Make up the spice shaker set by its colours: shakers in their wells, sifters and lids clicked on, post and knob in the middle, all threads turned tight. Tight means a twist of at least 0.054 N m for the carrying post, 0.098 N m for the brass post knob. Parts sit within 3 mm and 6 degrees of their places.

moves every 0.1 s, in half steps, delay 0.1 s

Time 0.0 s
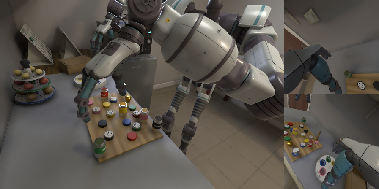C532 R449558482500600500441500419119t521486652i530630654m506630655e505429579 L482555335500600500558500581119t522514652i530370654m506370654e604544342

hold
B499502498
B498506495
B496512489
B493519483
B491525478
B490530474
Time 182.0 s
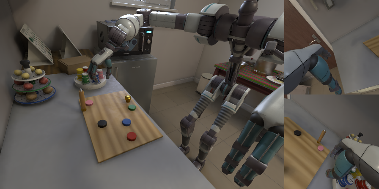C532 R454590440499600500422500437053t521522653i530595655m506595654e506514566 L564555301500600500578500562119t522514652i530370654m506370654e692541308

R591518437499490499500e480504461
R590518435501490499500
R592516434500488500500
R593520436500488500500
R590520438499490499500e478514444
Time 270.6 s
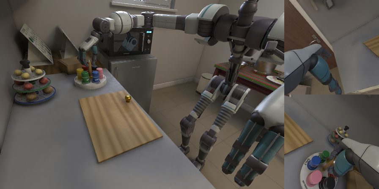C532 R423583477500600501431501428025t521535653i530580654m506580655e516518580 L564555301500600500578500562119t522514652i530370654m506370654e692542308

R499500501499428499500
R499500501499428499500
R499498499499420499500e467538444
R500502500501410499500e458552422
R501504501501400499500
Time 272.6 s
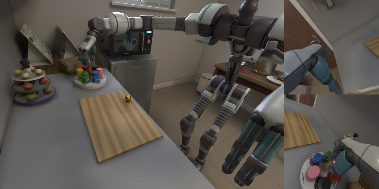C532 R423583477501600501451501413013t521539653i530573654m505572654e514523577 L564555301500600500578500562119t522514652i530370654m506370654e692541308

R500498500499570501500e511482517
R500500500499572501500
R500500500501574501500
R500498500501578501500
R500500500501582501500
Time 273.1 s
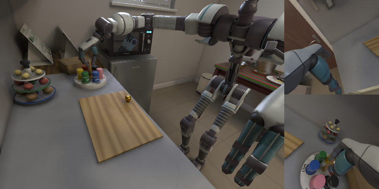C532 R423583476501600500409501458013t521539652i530573655m505572654e516520580 L564555301500600500578500562119t522514652i530370654m506370654e692542308

R500500500501594501500
R500500500503604500500
R497500500503612500500
R497500500503616500500
R500500500503618500500
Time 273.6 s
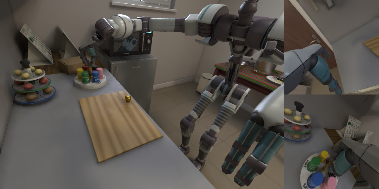C532 R422583477500600498409501542013t521539652i530573654m505572654e508526568 L564555301501600500578500562119t522514652i530370654m506370654e692542308

R500500500504608499500t501509498i500493498m501497499
R501500499504570499500t500503500i500498500m500499500
R501500499504530499500t500499500i500501500m500501500
hold
R501500501501498499500i500501499m500501499
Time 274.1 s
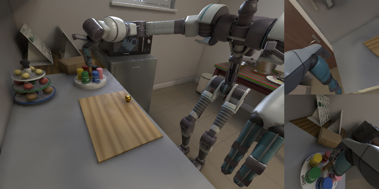C532 R422583477500600499451500587015t520538653i530574655m505573655e500534549 L564556301501600500578500562119t522514652i530370654m506370654e692542308

Rt500499500
Rt500496500i500503500m500503500
R501500499i499504500m500503500
Rt500498500
Ri500503500m500503500
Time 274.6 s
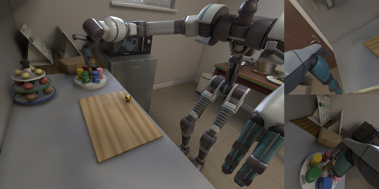C532 R422583477500600500450500586023t521534653i530578654m505577654e500534548 L564555301500600500578500562119t522514652i530370654m506370654e692542308

R500500500500498500500t501501500m500504500
R500500500500494500500t501502500
R500500500500466500500e513484534
R501500501500426500500
R503498503499396501500
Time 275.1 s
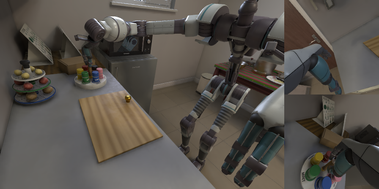C532 R422583476500600500437500578024t521536653i530580654m505581654e501533550 L564556300500600500578500562119t522514652i530370654m506370654e692541308

R506500503499384501500
R504496502497384500500e553458601
R503498500497388500500
R500498500496398501500
R501500501496410501500
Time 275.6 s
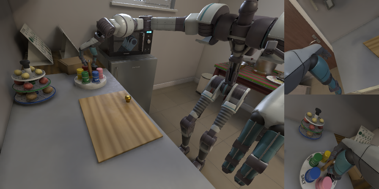C532 R423583476500600502400501492024t521536653i530580654m505581654e512524573 L564555301500600500578500562119t522514652i530370654m506370654e693541308

R500498503497420500500
R500498503496426498500
R499498501496428498500
R499498501497430500500
R499500501497430500500
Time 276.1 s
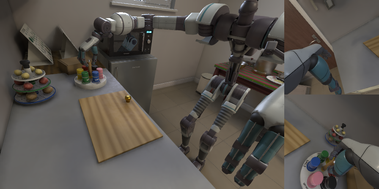C532 R423583477500600501428501431024t521536653i530580654m505581654e517521580 L564555301500600500578500562119t522514652i530370654m506370654e692541308

R499500501497428500500e487510480
R499500501499426499500
R499498501499424499500
R500502500500414497500
R499500501501402499500
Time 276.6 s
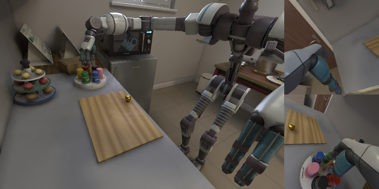C532 R423583477499600500483500401024t521536653i530580654m505581654e513525574 L564555301500600500578500562119t522514652i530370654m506370654e693541308

R499500499501392499500
R499500499500388497500t500499500e440522370
R500498497500414497500t500503500i500496500m501497500
Rm501496500
R501496501504520499500t500499500i500495500
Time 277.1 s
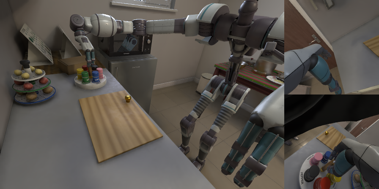C532 R423584477500600499561499421022t522536653i530578655m506579654e500531550 L564556300501600500578499562119t522514652i530370654m506370654e692541308

R501498501503574500500t500498500i500495500m500496500e535488585
R503498503500604500500i500495500m500496500
R503498500497608500500i499500500m500496501
R501498499497600500500i500501499m500499500
R499500499499588501500t500505499i500495498
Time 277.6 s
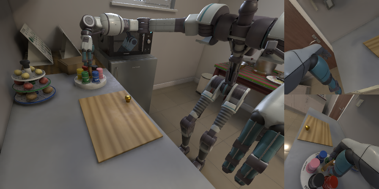C532 R423583477501600501497501400019t521535653i530575655m506574655e508528566 L565555301500600500578500562119t522514652i530370654m506370654e692541308

R499500499497580503500t501511498i500491498m500498498
R500500500497574503500t501515496i499488497m500496498
R500498500497572503500
R500500500499572501500t501513497i499489497m500496499e513480520
R500500500500572500500
